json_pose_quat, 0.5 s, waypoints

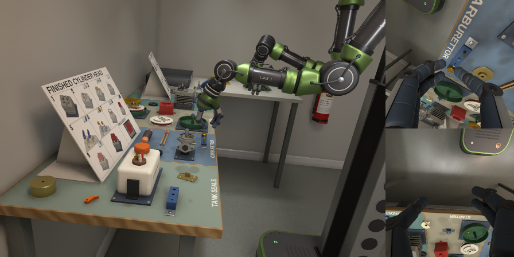R 376 -338 176, 0 0 -100, -18 98 0, 73, tips 0 -46 146, 12 45 147, -12 45 147. L 584 39 91, -13 -41 -90, 89 36 -29, 14, tips 0 16 145, 12 -15 147, -12 -15 147. Base. Camera 607 1033 426, 4 -94 -34, -99 -7 9
{"right": {"position": [0.376, -0.338, 0.176], "rotation": [0.000, 0.091, -0.996, 0.000], "gripper": 0.073, "thumb": [0.000, -0.046, 0.146], "index": [0.012, 0.045, 0.147], "middle": [-0.012, 0.045, 0.147]}, "left": {"position": [0.584, 0.039, 0.091], "rotation": [0.056, 0.526, 0.822, -0.211], "gripper": 0.014, "thumb": [0.000, 0.016, 0.145], "index": [0.012, -0.015, 0.147], "middle": [-0.012, -0.015, 0.147]}, "base": [0.000, 0.000, 0.000]}

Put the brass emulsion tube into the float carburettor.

{"right": {"gripper": 0.074}, "left": {"position": [0.586, 0.038, 0.068], "rotation": [0.058, 0.526, 0.822, -0.210], "gripper": 0.015, "thumb": [0.000, 0.017, 0.145]}}
